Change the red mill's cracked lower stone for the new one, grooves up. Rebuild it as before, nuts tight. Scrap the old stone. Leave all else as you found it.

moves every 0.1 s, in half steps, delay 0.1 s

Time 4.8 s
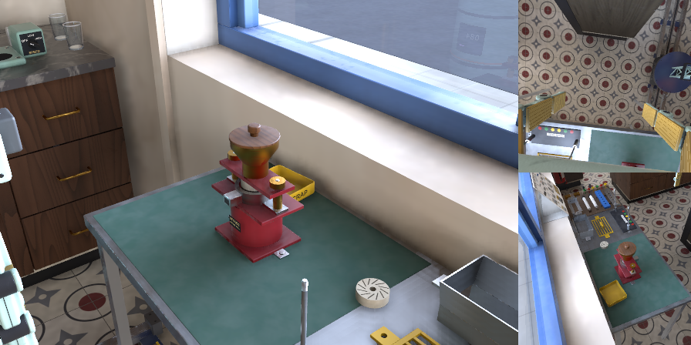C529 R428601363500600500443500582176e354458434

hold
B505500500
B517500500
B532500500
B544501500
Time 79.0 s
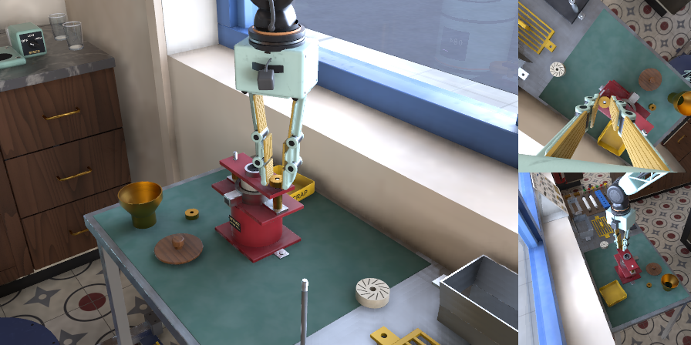C529 R507623468500600500405500532027e414470493

R500498500500418500500
R500498500500418500500
R500498500500418500500
R500498500500420500500
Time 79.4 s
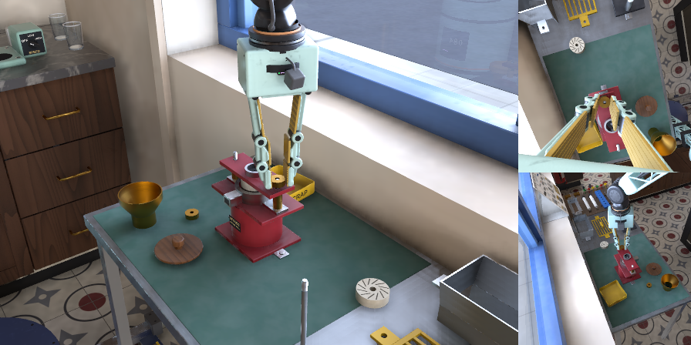C529 R507623468500600500404500473027e414470493

R500498500500420500500
R500498500500418500500
R500498500500418500500
R500498500500432500500
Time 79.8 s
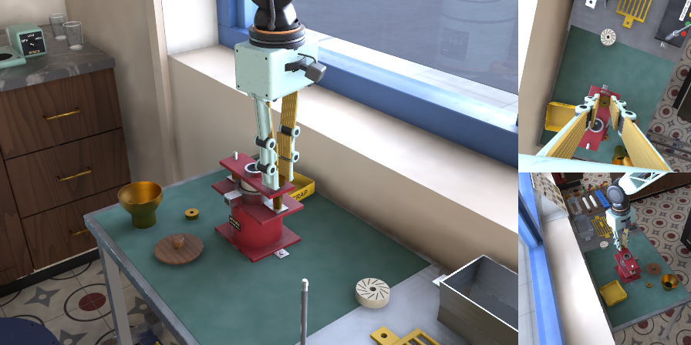C529 R507622468500600500437500422027e414469493

R500498500500458500500
R500498500500482500500
hold
hold
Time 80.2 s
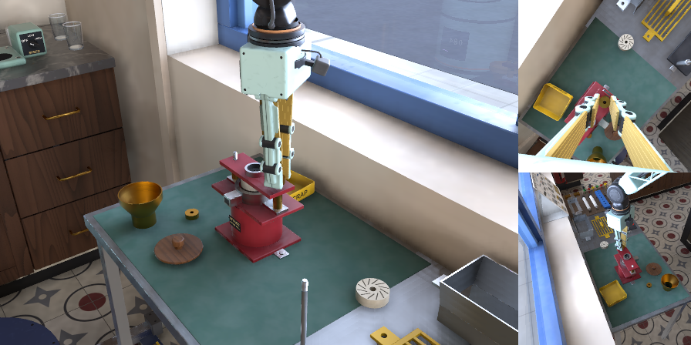C529 R507622468500600500460500408027e413469493

R500480500500502500500
R501464498500508500500
R506464485500524500500
R513484468500542500500
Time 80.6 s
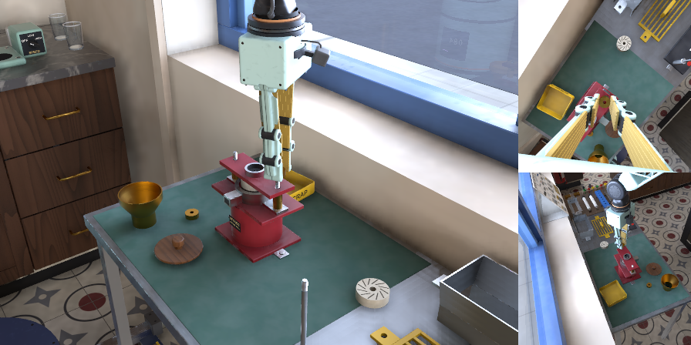C529 R507617468500600500456500410027e412468493

R518510451502560501500
R520532443500572500500
R524550440501578498500
R522554444499578497500
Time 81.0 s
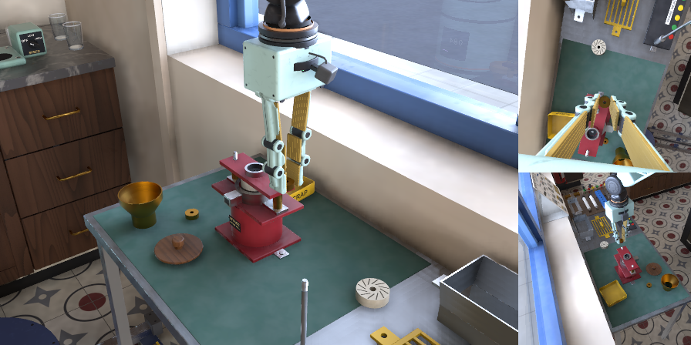C529 R511620458499600501420500440027e415472488

R520556447496578498500
R518562451496578498500
R517564452496578498500
R517566457497578496500
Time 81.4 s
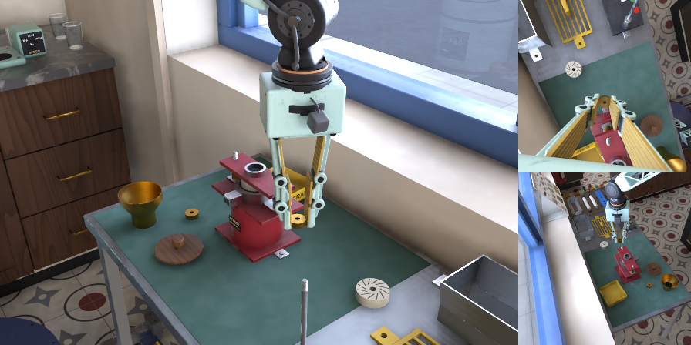C529 R515633446499600501400499494027e421483480

R517568461497578496500
R512570466498578499500
R511574472498578499500
R508574482498574499500
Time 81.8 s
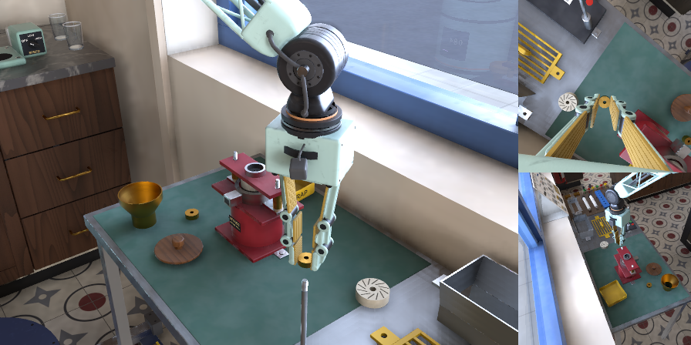C529 R518647438499600501414499550027e427494474

R505564491497548496500
R501548498497520496500
R499528502
R500514500500500500512
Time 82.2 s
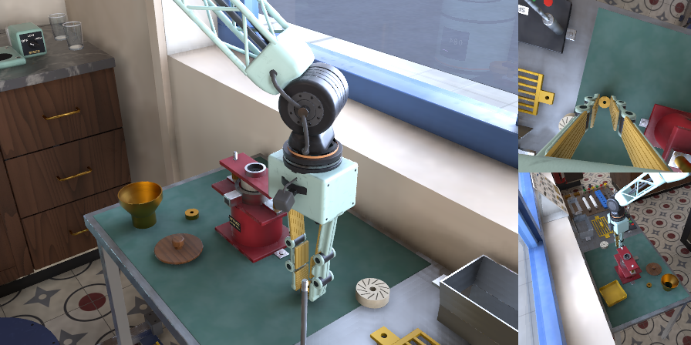C529 R519660436500600500432500574027e432503471

hold
R500502500500500500500
hold
hold
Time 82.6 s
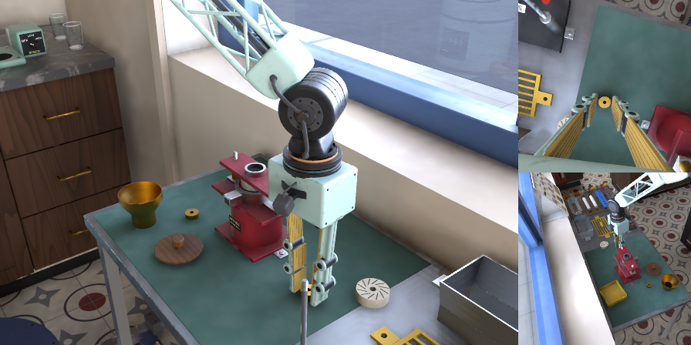C529 R519661436500600500432500574039e432504470

hold
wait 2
R500478500500502500500
R499452502500510500532
R496414507500534500500
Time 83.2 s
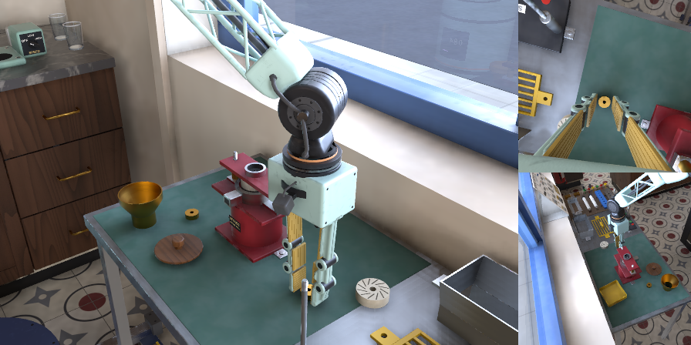C529 R519660436500600500433500574039e432503471

R495390513500558500500
R487374527502572501500
R480376541502576501500
R473386558501576503500
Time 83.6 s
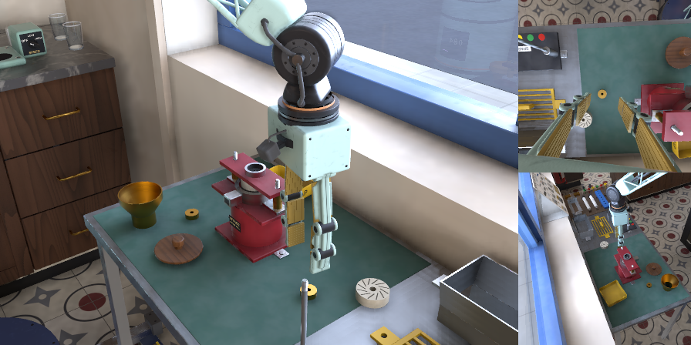C529 R517638439501600500464501593071e424489475

R465396572501576503500
R459412587503574504500
R454430596503572504500
R452456604503570504500
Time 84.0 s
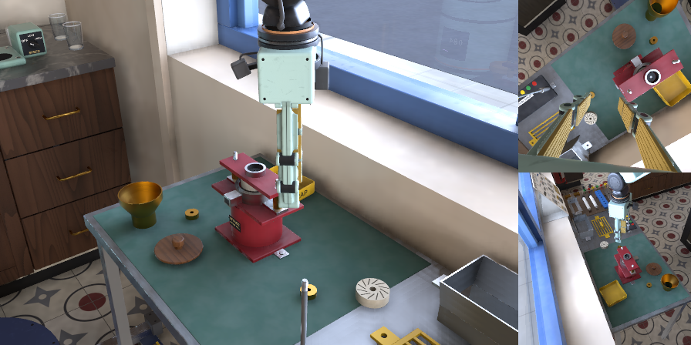C529 R510616454502600499519500598071e413470486

R448478606503570504500
R453506597503564504500
R460532581504558505500
R475556553505544503500
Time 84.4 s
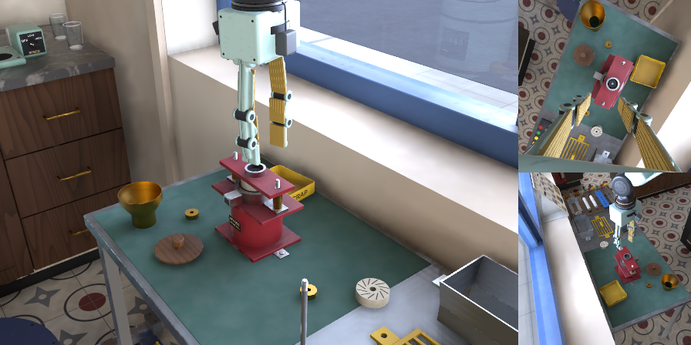C529 R500610475502600498565500576071e404459499

R487568527504530502500
R496564507504516502500
R499554502
R500534500502500501500
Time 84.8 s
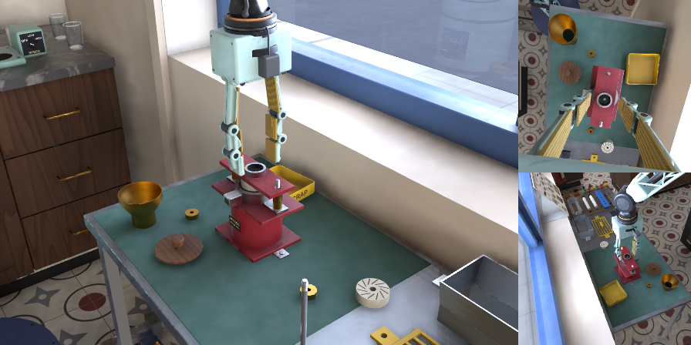C529 R497623483500600499581500558071e408462501

R500516500500500500460
R500504500500500500460
R500502500500500500460
R500502500500500500460
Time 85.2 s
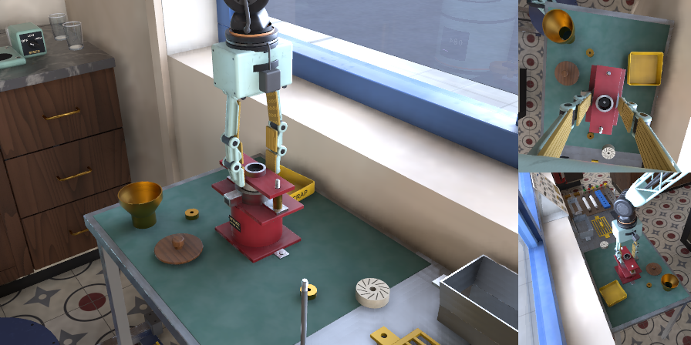C529 R497627483500600500582500558065e410464500

R500502500500500500490
R500502500500500500490
R500502500500500500490
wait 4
R500480500
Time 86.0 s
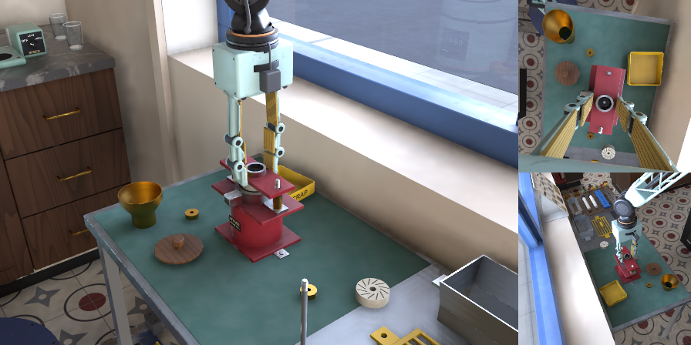C529 R497627483500600500582500558057e410464500

R500458500
R500436500
R506432501
R526452503
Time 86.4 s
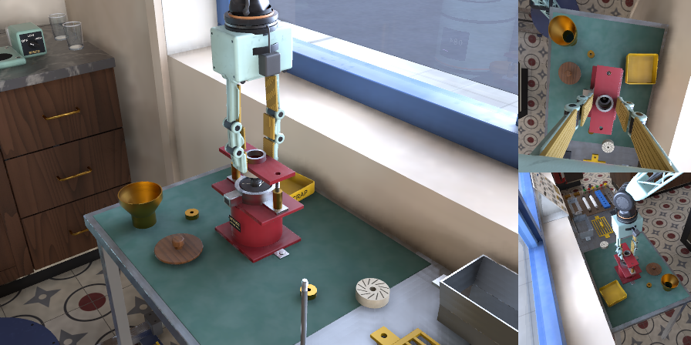C529 R497618483500600500582500558057e407461501

R552482506
R582522509
R600552514
R604576514
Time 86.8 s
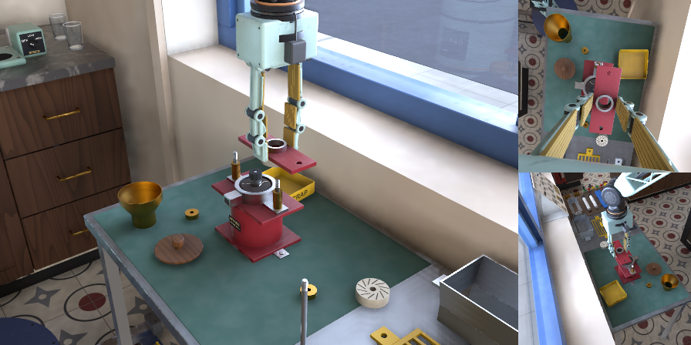C529 R509617484498600500582502558057e411465502

R598590513
R586600511
R573608508
R552608506
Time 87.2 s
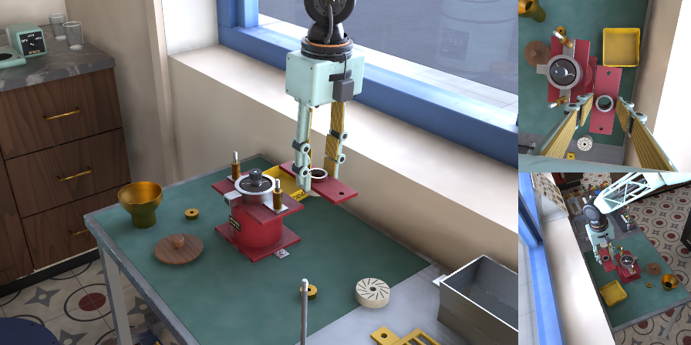C529 R529636487497600500582503558057e430487502

R532600504
R514576503
R504550502
R499526502
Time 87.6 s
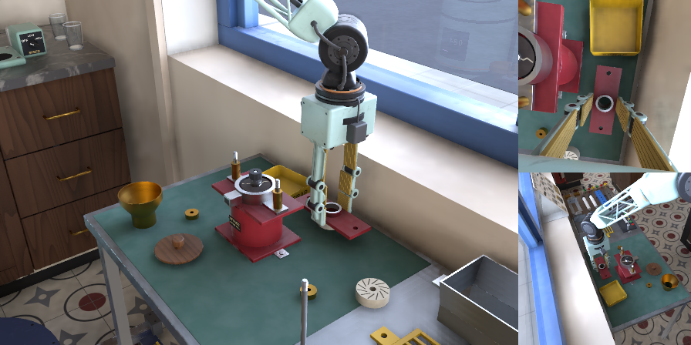C529 R535656487499600500582501558057e440503502

R500514500501500498513
hold
R498502499
hold
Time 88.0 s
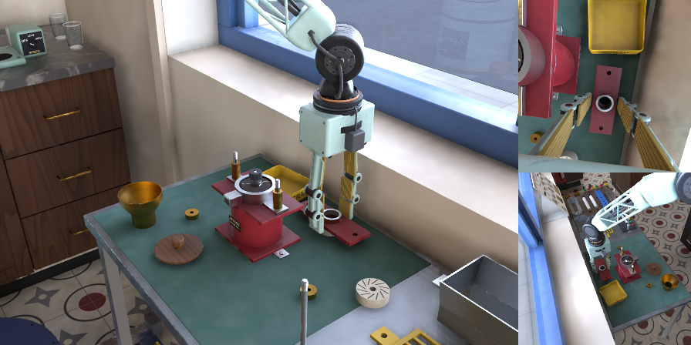C529 R535658487500600500582500558071e441504502

hold
hold
hold
R500478500
R497454501
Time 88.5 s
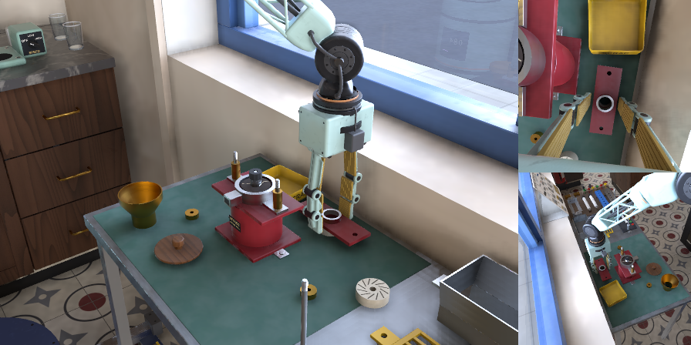C529 R535658487500600500582500558071e441504502

R487422502
R474406506
R451392510
R433392513499500502460
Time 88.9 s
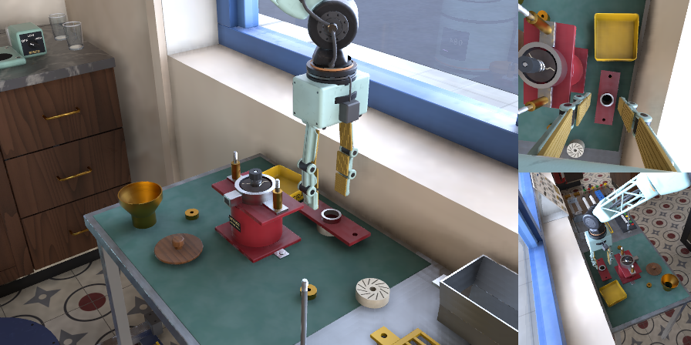C529 R531641488501600500582499558071e435494503

R416398515
R405406519
R397416521
R393428521
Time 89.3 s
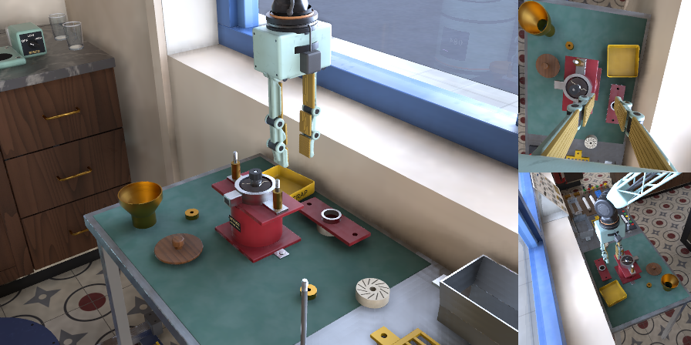C529 R513620492502600499582498558043e418471506

R394454522
R403484519
R425526516
R448554508
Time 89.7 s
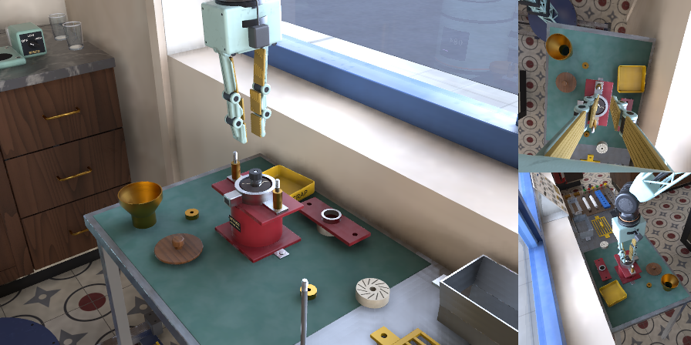C529 R492613496503600499582498558031e400454509

R473574503
R490572501
R499562502
R500546500
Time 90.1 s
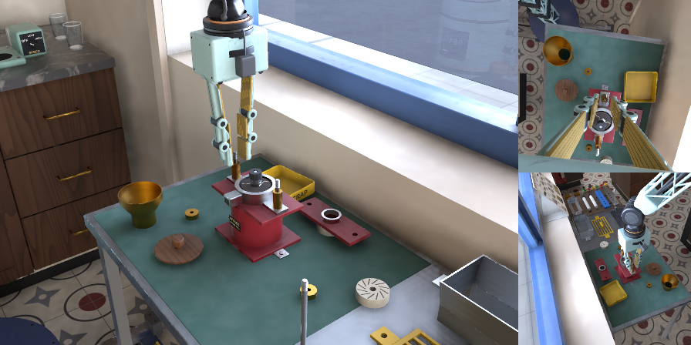C529 R487627497500600500582500558031e404457509

R498526499
R500512500501500498469
hold
hold
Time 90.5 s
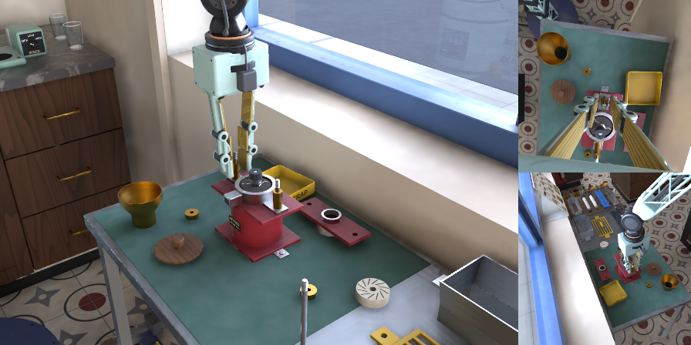C529 R486632497500600500582500558031e407461508

hold
hold
hold
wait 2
R498480499
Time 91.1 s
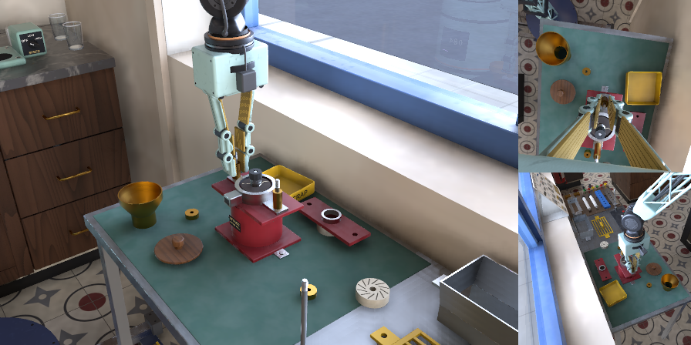C529 R487632497500600500582500558017e407460508

R498458499
R500436500
R500430500
R499438502
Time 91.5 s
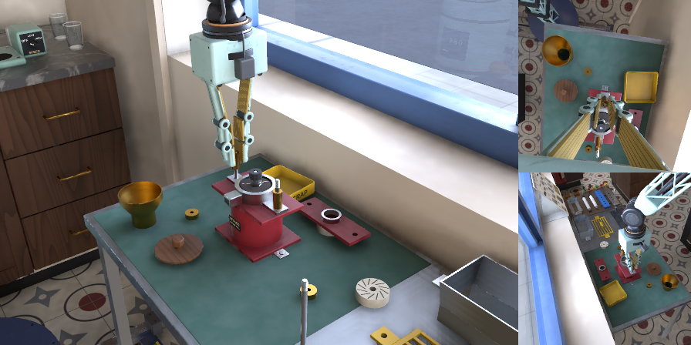C529 R486625497501600500582499558017e403456509

R496456507
R486490526
R473520545
R470560554
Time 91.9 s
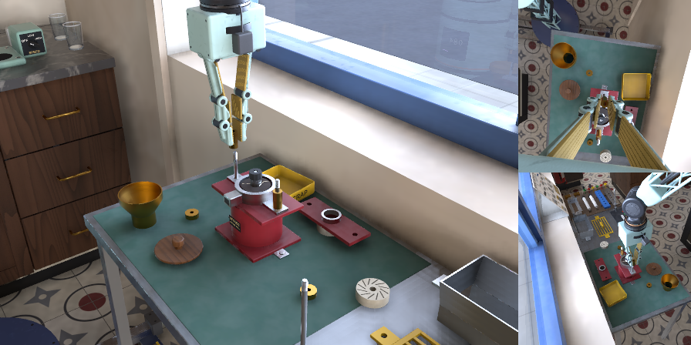C529 R485615499500600500582499558017e397452510

R469594552
R476618539
R484622525
R492614514
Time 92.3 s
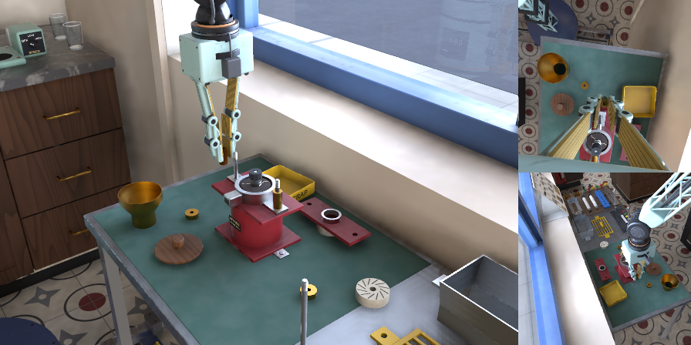C529 R479633510500600499582500558017e405457516

R496600507
R499574502
R500550500
R498526499
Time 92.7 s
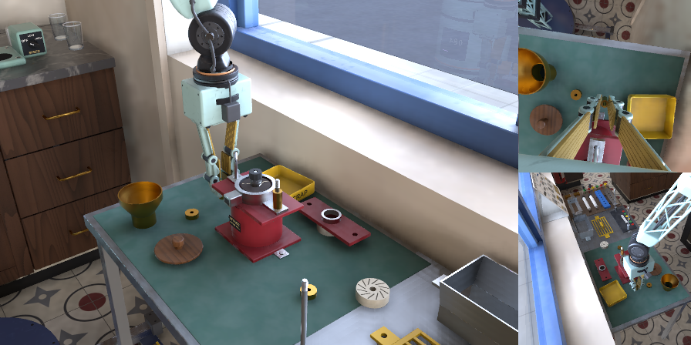C529 R478655512500600500582500558017e417469515

R500512500500500500513
R500504500
hold
hold
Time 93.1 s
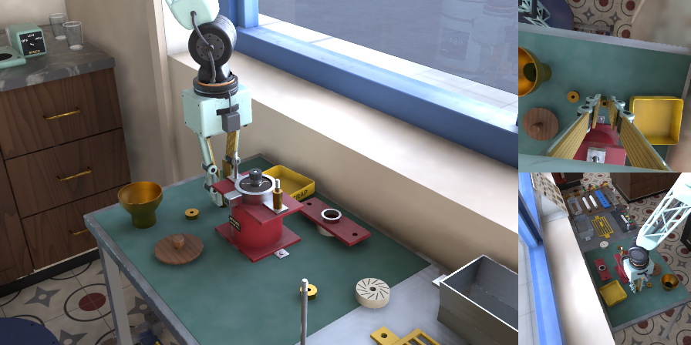C529 R478659512500600500582500558027e419472515

hold
R500502500
hold
hold
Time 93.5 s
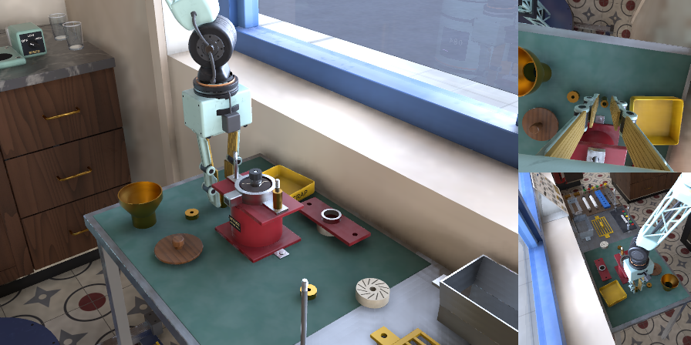C529 R478659512500600500582500558030e419472515

hold
R500480500
R500458500
R498430499
R502412496
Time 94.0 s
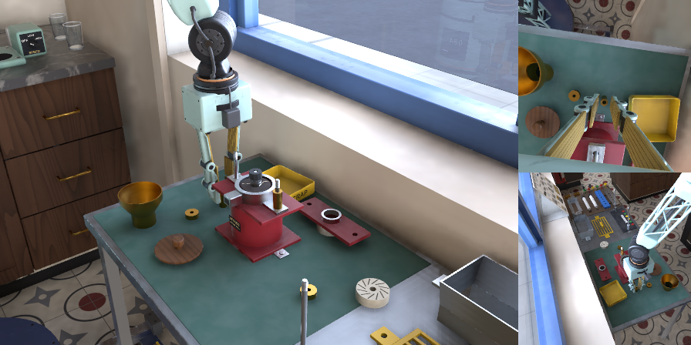C529 R478655512500600500582500558030e417469515

R505394491
R511384483
R521384470
R528390458
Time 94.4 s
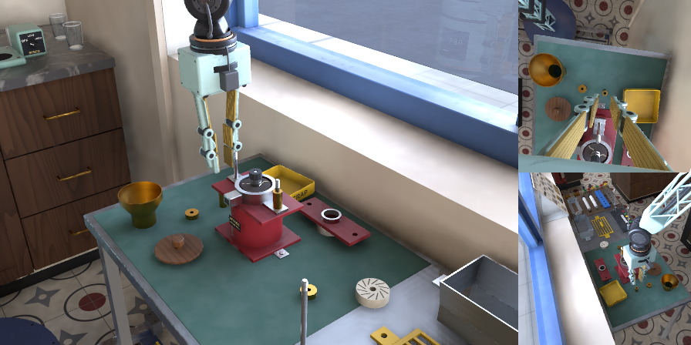C529 R479633510501600500582499558030e404457515

R542406441
R553422424
R562452409
R567480400
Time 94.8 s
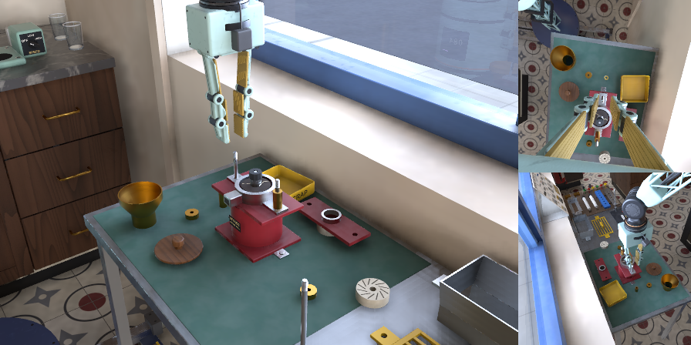C529 R487613498500600500582499558030e397452510

R569510399
R567534400
R556554415
R543566435
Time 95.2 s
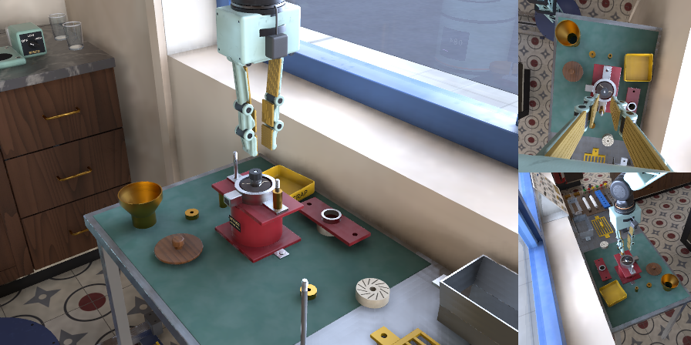C529 R500612478499600502582500558030e407461498

R526568462
R511564483
R505554496
R501544498
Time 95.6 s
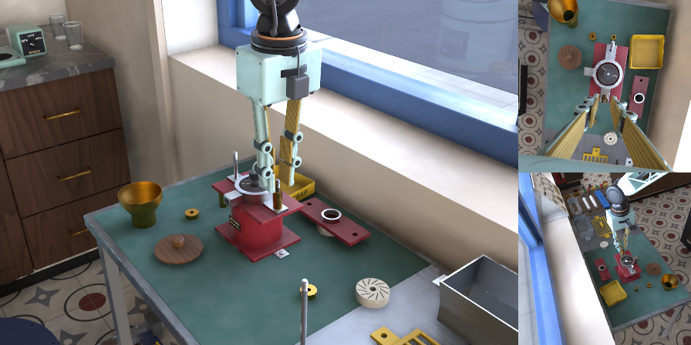C529 R507626469498600501582500558030e415472492

R500528500
R500512500499500497470
hold
R500502500
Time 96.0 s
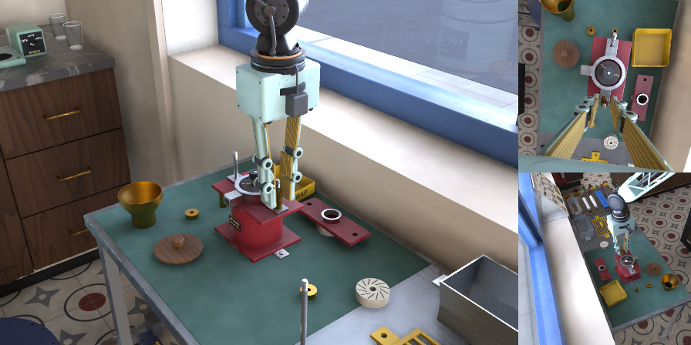C529 R507632468500600500582500558030e418474492

hold
R500500500
hold
hold
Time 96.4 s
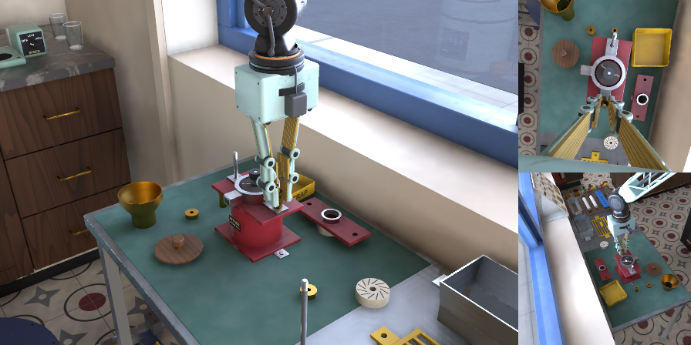C529 R507632468500600500582500558017e417474492

hold
R500480500
R500458500
R500434500
R500428500
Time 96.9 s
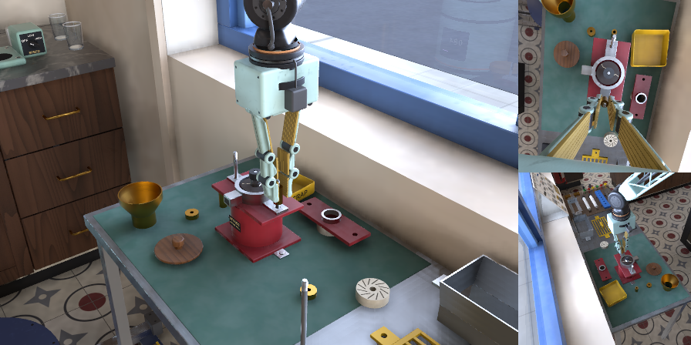C529 R507628468501600500582499558017e416472492

R504434497
R508452493
R527490480
R541526470
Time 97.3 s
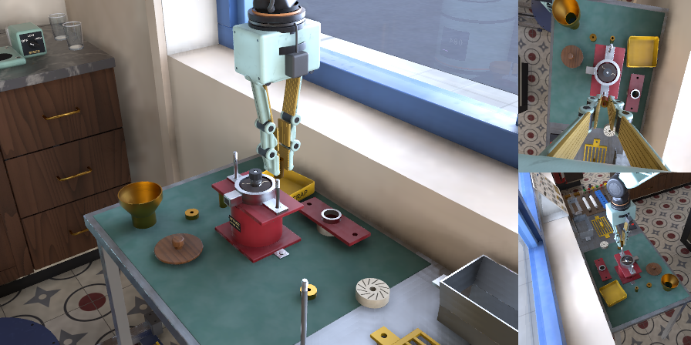C529 R508615468501600500582499558017e411466493

R553570463
R553600463498500499500
R547620469
R535626478
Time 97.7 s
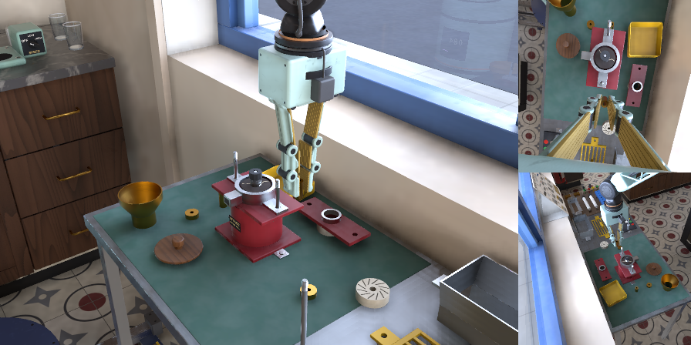C529 R517626461498600501582501558017e422480488

R518618487
R511606492
R504580497
R500554500
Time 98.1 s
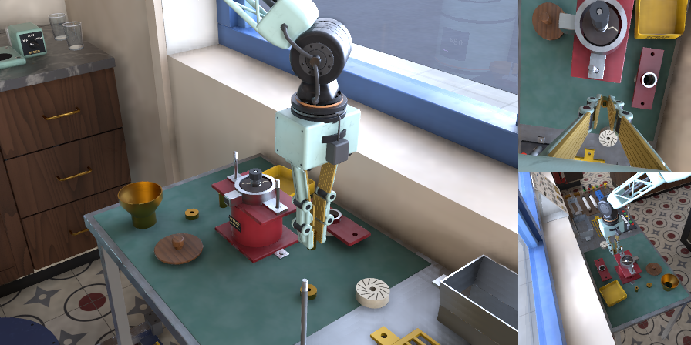C529 R522651457499600500582501558017e432496484

R499528502
R500514500501500498513
R500506500500500500500
hold
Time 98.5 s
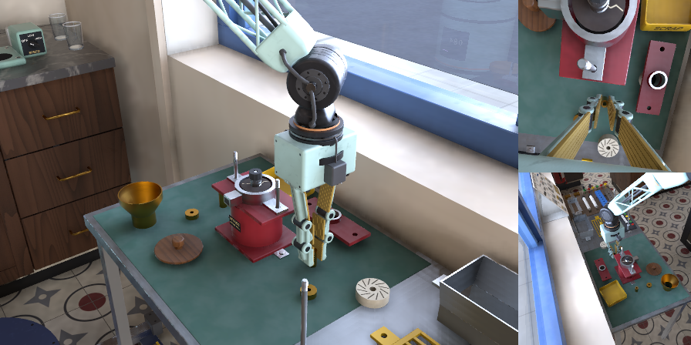C529 R522658457500600500582500558018e434500483

hold
hold
hold
hold
R500480500
